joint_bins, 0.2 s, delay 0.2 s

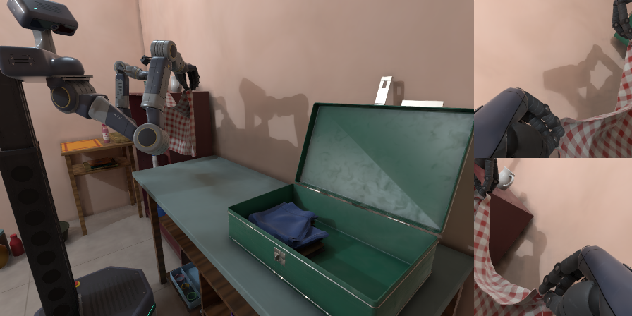R joints 46 65 -25 106 79 -89 -6, 493 -184 444, 37 33 -87, 64 59 49, 0, tips 16 46 122, 26 53 125, 4 53 125, -13 48 122, -28 50 109. L joints 18 59 -5 114 55 -103 -4, 490 138 442, 41 -34 -85, -66 54 -53, 0, tips 15 -51 120, 23 -54 124, 3 -53 124, -13 -50 121, -28 -52 109. Torso joints 592. Base. Camera 40 -1202 450, 54 79 -28, 82 -57 -3

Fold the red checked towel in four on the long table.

127 129 127 129 127 128 131 0 128 128 128 128 128 128 128 128 128 128 128 128 128 128 128 130 127 129 129 130 127 126 1 128 128 128 128 128 128 128 128 128 128 128 128 128 128 128 128 133 90 128
